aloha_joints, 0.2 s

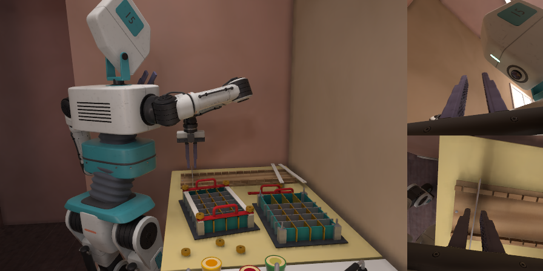R joints 104 36 -116 120 -88 70 48, 368 -136 898, 0 0 -100, 54 -84 0, 20. L joints 13 11 -31 139 -49 33 -52, 233 -26 1330, -14 -65 75, -92 36 14, 30. Torso joints 383. Base. Camera -838 -883 1347, 85 48 -21, 48 -87 -3
[0.232, 0.194, -0.546, 2.427, -0.849, 0.570, -0.909, 0.24, 1.816, 0.633, -2.022, 2.096, -1.543, 1.213, 0.845, 0.16, 0.383, 0.000, 0.000, 0.000]

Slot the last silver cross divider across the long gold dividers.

[0.232, 0.195, -0.546, 2.426, -0.848, 0.570, -0.909, 0.24, 1.816, 0.636, -2.023, 2.101, -1.553, 1.209, 0.847, 0.16, 0.383, 0.000, 0.000, 0.000]
